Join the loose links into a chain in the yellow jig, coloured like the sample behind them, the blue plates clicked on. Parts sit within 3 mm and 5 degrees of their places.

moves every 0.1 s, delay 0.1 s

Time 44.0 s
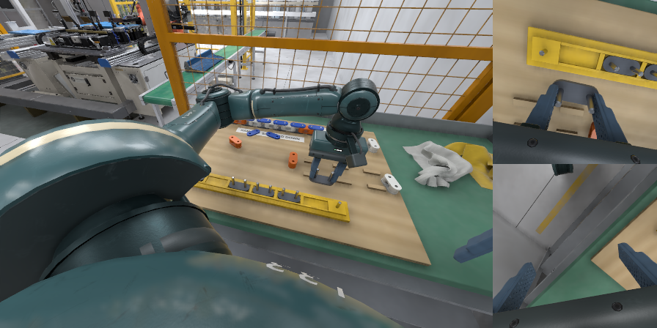C544 R591572262500600500436500577110e618529192 L552589327501600501404500529045e483551352 E550544

L498520492
L500516499
L500509500
L500504499
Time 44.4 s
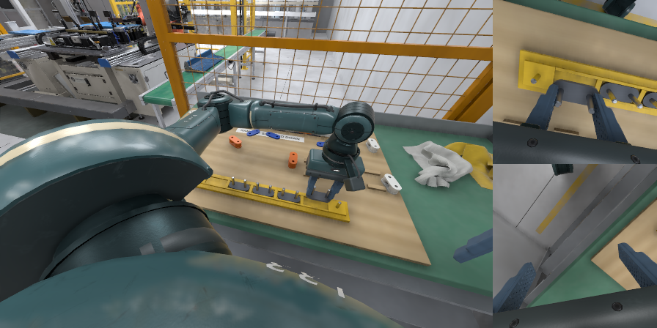C544 R591572262500600500436500577110e618529192 L550597321500600499404500527045e482554351 E550544

hold
hold
L501508500
L501516500
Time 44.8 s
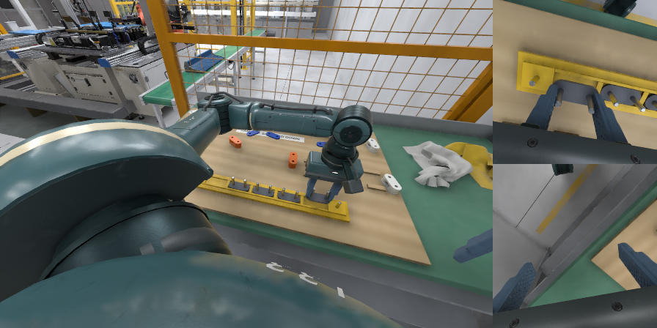C544 R591572262500600500436500577110e618529192 L550598321500600499404500527045e482555351 E550544

L500513500
L500507500
L500504500
L500503500
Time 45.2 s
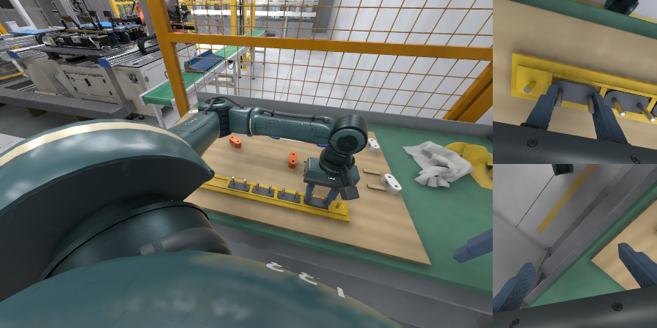C544 R591572262500600500436500577110e618529192 L551603321500600499404500527045e482557351 E550544

L500503500
L500503500
hold
hold
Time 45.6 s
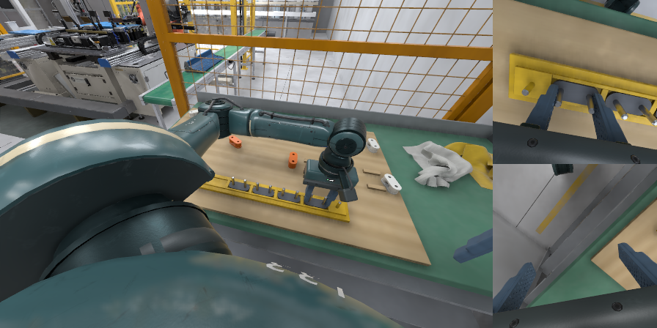C544 R591572262500600500436500577110e618529192 L551605321500600499404500527045e482557351 E550544

L500500500500500500511
hold
hold
hold
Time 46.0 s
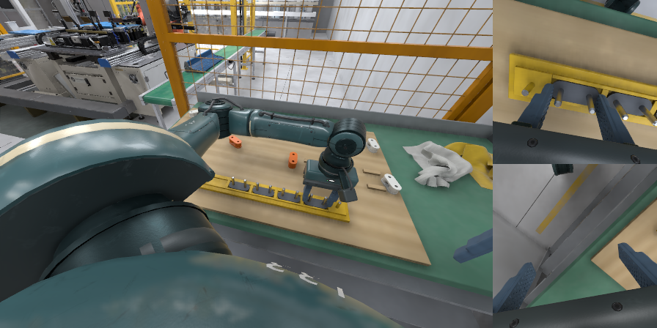C544 R591572262500600500436500577110e618529192 L551605321500600499404500527056e482558351 E550544

L500499500
L500494500
L500487500
L500478500
L497472503
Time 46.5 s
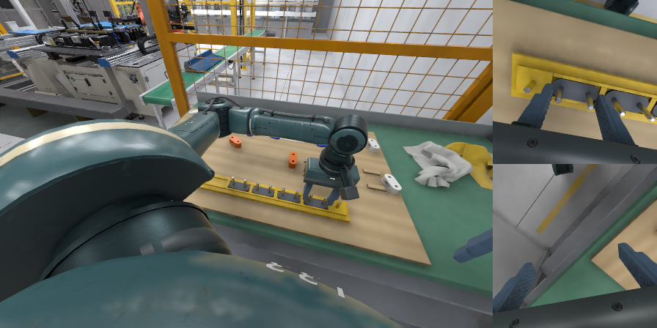C544 R591572262500600500436500577110e618529192 L551602321500600499404500527056e482556351 E550544

L482476518501499500500
L467485534
L459494542501499500500
L457499543
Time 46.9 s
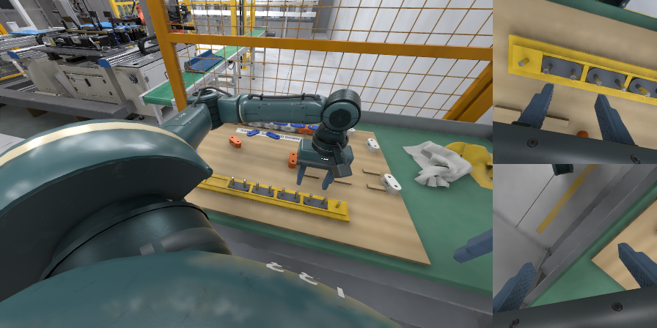C544 R591572262500600500436500577110e618529192 L543592329500600500403500526056e473552353 E550544

L458501542502500500500e448489496
L458500543502499500500e449486493
L457500544502499500500
L457500543502499500500
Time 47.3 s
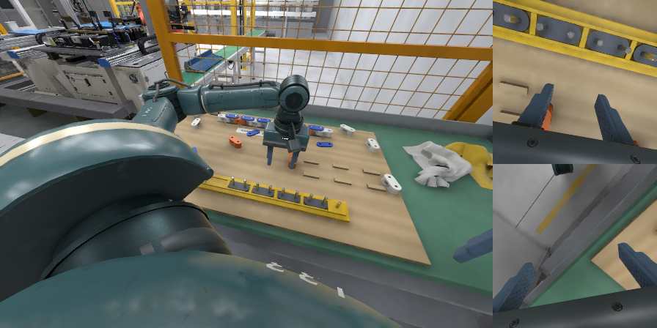C544 R591572262500600500436500577110e618529192 L524592348501600502403500525056e450547352 E550544

L457501543502499500500
L458501544502499500500
L457501544502499500500
L457501543502499500500
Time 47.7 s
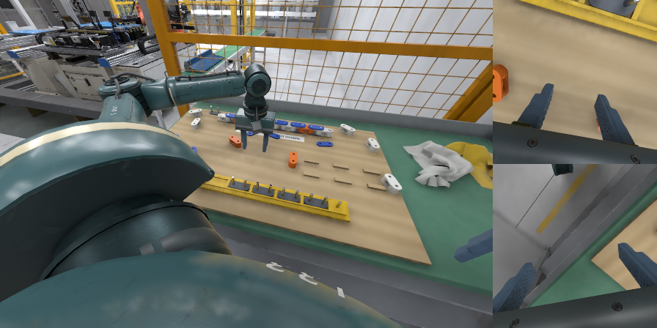C544 R591572262500600500436500577110e618529192 L506592367501600505403500524056e432542346 E550544

L457501543502499500500
L458500544502499500500
L458500544502499500500
L458500543502499500500
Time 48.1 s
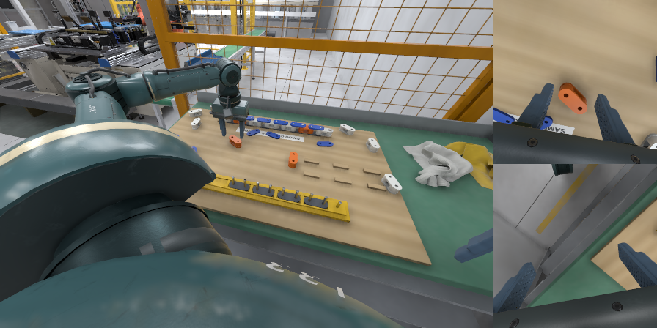C544 R591572262500600500436500577110e618529192 L487592386502600507403500522056e423539340 E550544

L458500543503499500500
L457501544
L457501543502499500500
L459501543502499500500
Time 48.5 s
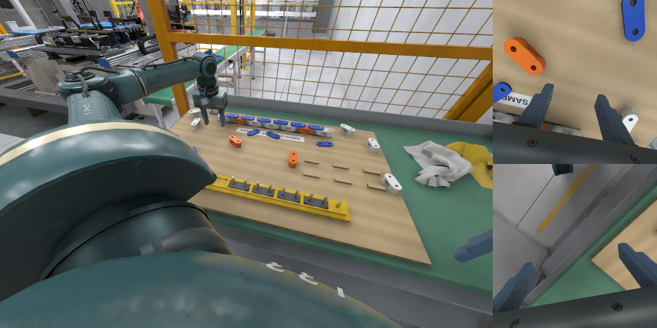C544 R591572262500600500436500577110e618529192 L468592405503599510402500521056e422539339 E550544

L461501542
L464502539502500501500e522505514
L470504532502499501500
L478506524
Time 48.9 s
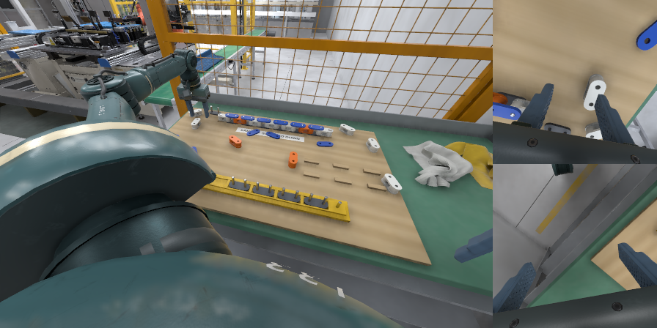C544 R591572262500600500436500577110e618529192 L450593423503599512402501520056e430541344 E550544

L487509515
L495509508
hold
L501502501501500500500
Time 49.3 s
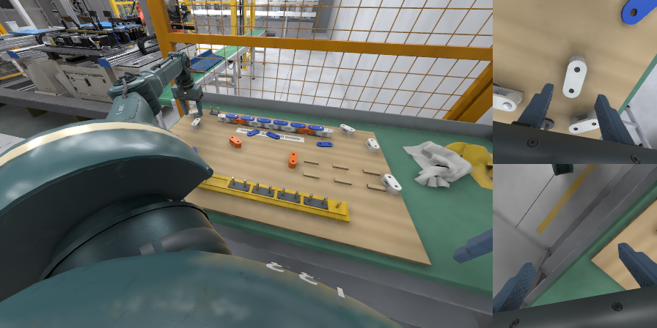C544 R591572262500600500436500577110e618529192 L443597430503599512402501519056e438543348 E550544

hold
hold
L502508498500500500482
L503517497
